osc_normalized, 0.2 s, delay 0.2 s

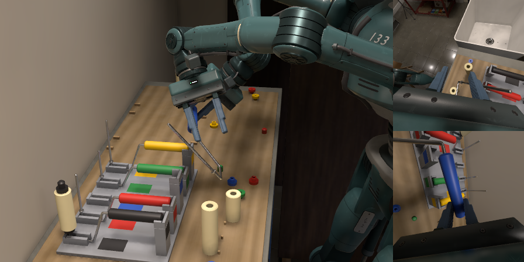R 510 -80 222, 72 -3 -70, 70 -8 71, 23. L 489 128 278, -21 63 -75, 94 -8 -33, 48. Base. Camera 589 1097 807, -6 -88 -48, -100 8 -2

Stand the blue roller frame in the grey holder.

[-0.069, 0.284, -0.036, -0.014, -0.137, 0.035, 1.00, -0.002, 0.005, 0.000, 0.000, 0.000, 0.000, 0.13, 0.000, 0.000, 0.000]
